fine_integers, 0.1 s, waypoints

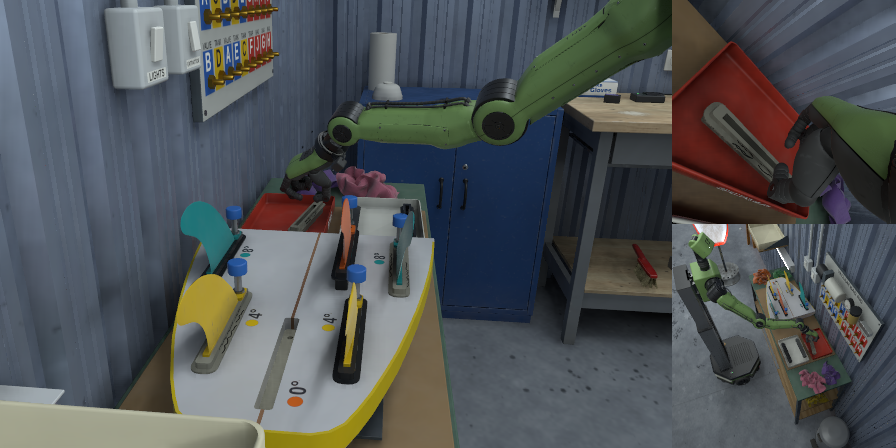R 631 -496 66, -11 -38 -92, 98 -21 -3, 13, tips 18 27 106, 18 66 108, 6 44 68, -10 42 59. Base. Camera 508 710 485, 5 -93 -36, -100 -6 1
63114,-49638,6558,22300,18027,-4821,1264,1804,2738,10639,1783,6621,10773,613,4383,6803,-1000,4239,5932,0,0,0

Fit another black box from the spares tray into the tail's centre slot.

60647,-50216,8404,27483,14192,-3453,1285,1751,2744,10637,1784,6610,10769,612,4341,7397,-1000,4063,6535,2,0,-10
